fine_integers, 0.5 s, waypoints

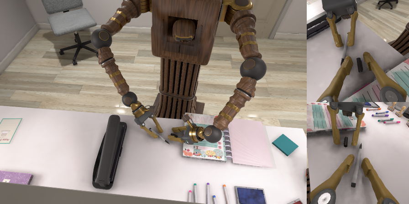R 556 4 18, 31 74 -59, 92 -39 0, 21. L 538 80 19, -14 -77 -62, -98 18 0, 30. Camera 1020 149 851, -60 -21 -78, -31 95 -2
55607,443,1816,-20249,-13377,-10225,2149,53845,7984,1859,15083,-18058,7318,3028

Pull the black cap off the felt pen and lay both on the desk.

55727,278,3372,-20268,-13360,-10219,3242,53800,8143,3261,15059,-18049,7275,3178
